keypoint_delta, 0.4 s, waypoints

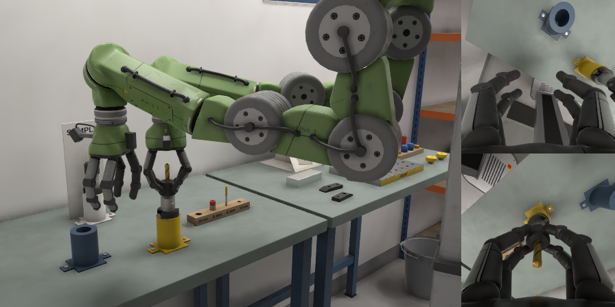R -146 347 1053, 0 100 1, -98 1 -18, 16, tips 19 -16 145, 18 16 145, -18 15 145, -18 -15 145. L -226 316 879, 0 100 0, 31 0 95, 57, tips 18 37 147, 18 -37 146, -18 -36 146, -18 36 146. Base. Camera 1362, 0 25 97, 100 -1 0

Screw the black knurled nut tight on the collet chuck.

R500500500481500477520499518t499511496i500482493m500483493r500520491 L500500500502500504499499496t500500500i500500500m500500500r500500500 B500500500
